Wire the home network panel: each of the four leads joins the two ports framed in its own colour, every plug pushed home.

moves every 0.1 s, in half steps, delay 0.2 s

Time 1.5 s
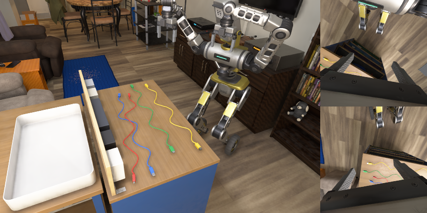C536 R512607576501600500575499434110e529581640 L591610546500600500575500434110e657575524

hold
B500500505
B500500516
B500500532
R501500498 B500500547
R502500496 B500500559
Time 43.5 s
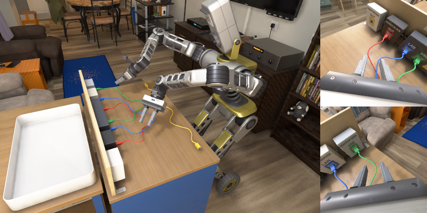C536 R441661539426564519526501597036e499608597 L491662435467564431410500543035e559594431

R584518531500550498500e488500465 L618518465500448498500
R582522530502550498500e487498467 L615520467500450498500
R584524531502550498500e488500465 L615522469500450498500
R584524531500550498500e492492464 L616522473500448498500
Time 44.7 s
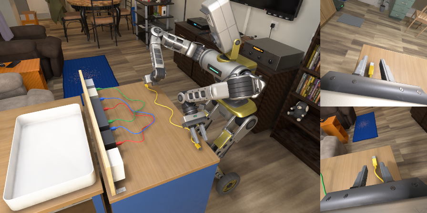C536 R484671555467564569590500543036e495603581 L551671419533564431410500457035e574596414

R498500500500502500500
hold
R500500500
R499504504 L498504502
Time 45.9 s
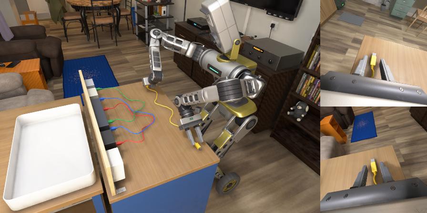C536 R480680563467564569591500543036e495608586 L547680424533564431410500457035e566602417

L501504496
hold
L500500500
R500500500500500500464 L500500500500500500464
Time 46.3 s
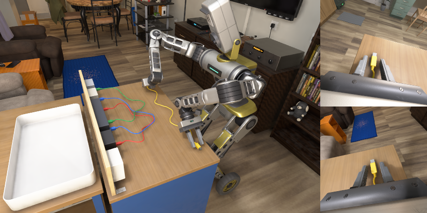C536 R479682563467564569591500543036e495609587 L548682423533564431410500457035e566603417

hold
hold
hold
hold
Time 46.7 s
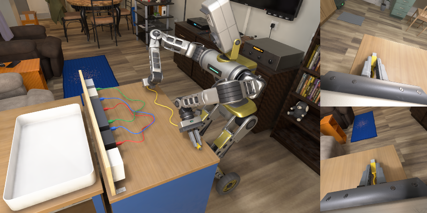C536 R479682563467564569591500543014e495608587 L548682423533564431410500457014e566603417

hold
R499492496500498500500 L498494500500502500500
R496482489500494500500 L494486497500504500500
R487468469500482500500 L481472491500516500500
R477456447500470500500 L465462480500528500500
R468446424500460500500 L446454470500542500500
R465444409500452500500e507458461 L433452464500554500500e533460498
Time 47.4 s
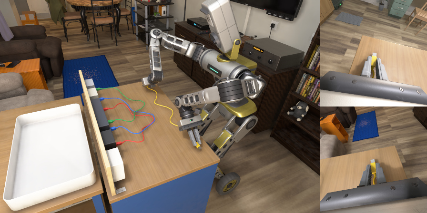C536 R477677559461564566586500551014e496605585 L545678421527564428406500465014e569599416

R462448400500446500500e509460461 L425452463500558500500
R461456396500446500500e508470465 L423458462500558500500e545484477
R460472390500446500500e503482460 L417472461500560500500e546520457
R457486383500446500500e499492457 L412486458500560500500e546548445
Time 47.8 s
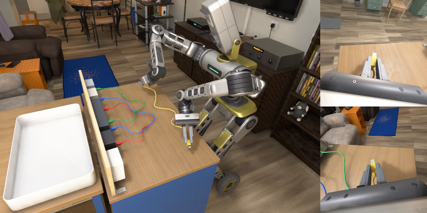C536 R470666539440564548563500578014e497597576 L530667414498565424400500502014e577593414

R458498379500446500500e498502455 L408496456500560502500e543550453
R458506377498446500500e498508455 L406500457500560502500e538538466
R461508376498446502500 L407502460500560500500e536538470
R461508376498446502500 L407504460500558500500e529538474
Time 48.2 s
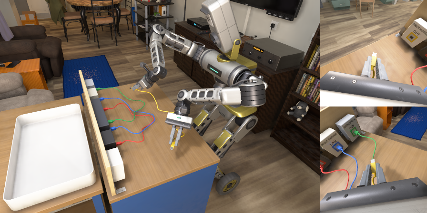C536 R461663514427564522528499596014e497597566 L511665405466565432411500545014e586601405

R460508376500446500500 L410506458500558502500e519530483
R462508378500446500500 L411506462500558500500e503520492
R463508384498450500500 L419508466502552500500e492514499
R463510396498456500500 L428510469502542500500e482522501
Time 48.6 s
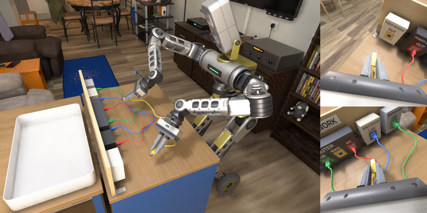C536 R453664487424564492488499599014e496600557 L492665396440564452438501578014e589607401

R460514424498470500500 L443510476502524502500e477528502
R464514451500484500500 L456510482502510502500e473526505
R472512475500492500500 L471510489500504500500e476512508
R480508488 L483508495
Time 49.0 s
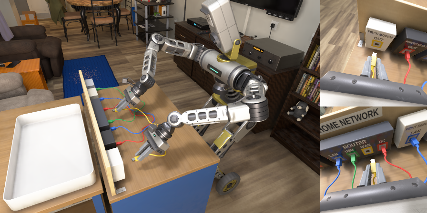C536 R445666467429564471462500592014e496606549 L478667390430564469459500591014e585612402

L492504499
L498502500
hold
hold
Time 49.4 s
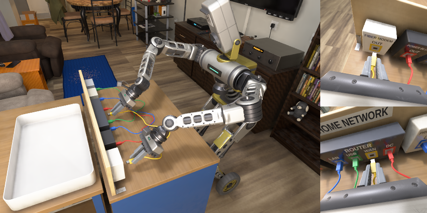C536 R441668465430564469460500592014e496608548 L474668389430564469460500592014e582613403

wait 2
R494502497 L492500497
R487502494 L487500496
R485502493 L483500495
R487500494 L485500493
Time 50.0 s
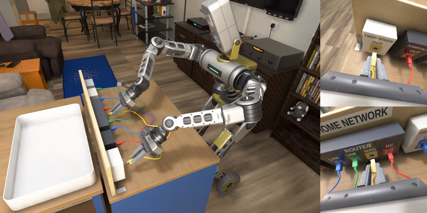C536 R441668464430564469460500592014e496609547 L473668388430564469460500592014e581613403

R489500494 L487500494
R487500494 L487500494
R485500493 L485500493
R483500493 L483500493
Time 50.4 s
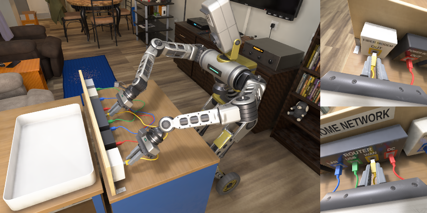C536 R438668463430564469460500592014e496610546 L470668387430564469460500592014e578614405

R479500492 L479500490
R475500492 L475500490500500502500
R473500489 L473502489
R471500489 L472502487
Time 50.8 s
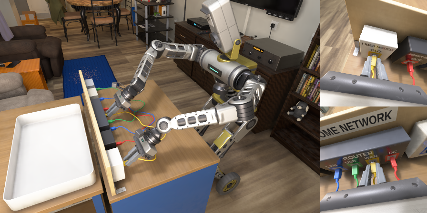C536 R436668462430565470460500592014e496612544 L468668386431565470460500592014e575615406

R473500489497500504500
R479500492
R489500496 L487502494
R496500499 L496502497
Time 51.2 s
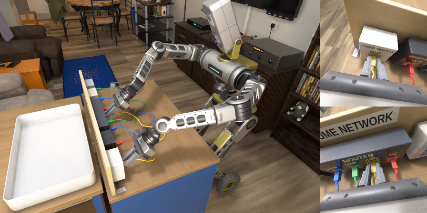C536 R435668462431566470460500592014e496613543 L467668386431566470460500592014e574615407

R498500502 L496502499
L496500499
hold
hold
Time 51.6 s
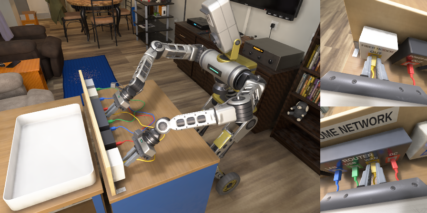C536 R434668462430565469460500592014e496612544 L467668386430565469460500592014e576615406

L500502500500500500500
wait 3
R498498502500502500522 L500502500500500500522
hold
R500500500
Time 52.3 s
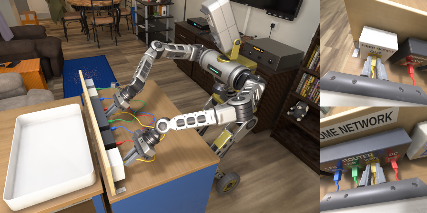C536 R434668462430565469460500592014e496612544 L467668386430564469460500592016e576615406

L500498500
R502498500 L502496500
R506490501 L504488501
R515476507500500500503 L513476506500500500503
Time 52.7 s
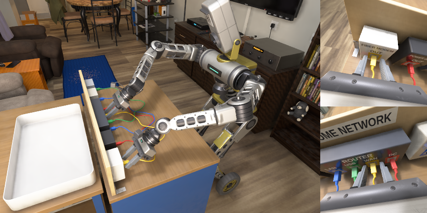C536 R434668462430565470460500592036e496612544 L468668386430565469460500592036e576615406

R532460514 L530460513
R549450521500500500517 L549448521500500500517
R566446528 L566444528
R577448534500500500523 L577448534500500500523
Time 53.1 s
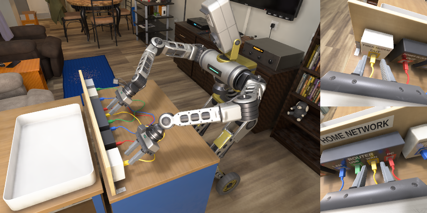C536 R441660464430564470460500592056e496605549 L474660388430564469460500592056e583610403

R583452537e513448543 L581454536e578474481
R575462533500500500509e514454535 L573462533500500500509e569480488
R555474524 L555474524
R532486514 L534486514
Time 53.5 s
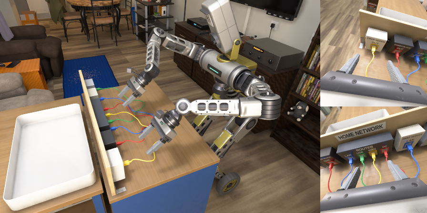C536 R458650472429564469460500592088e498595558 L490650396430564469460500592088e599605399

R513496506 L513494506
hold
hold
hold
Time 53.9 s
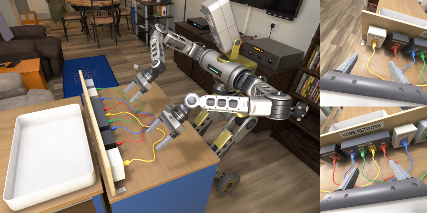C536 R462648474430564469460500592088e499593560 L495648398430564469460500592088e603605398

hold
hold
hold
hold
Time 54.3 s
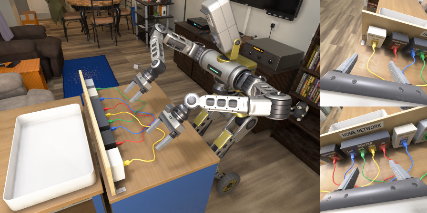C536 R462648474430564469460500592088e499593560 L494648398430564469460500592088e603605398

hold
hold
hold
hold
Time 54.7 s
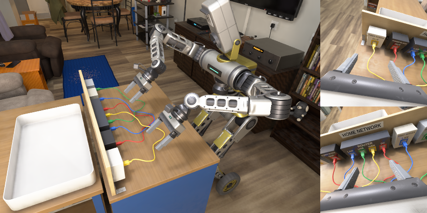C536 R462648474430564469460500592088e499593560 L494648398430564469460500592088e603605398

done
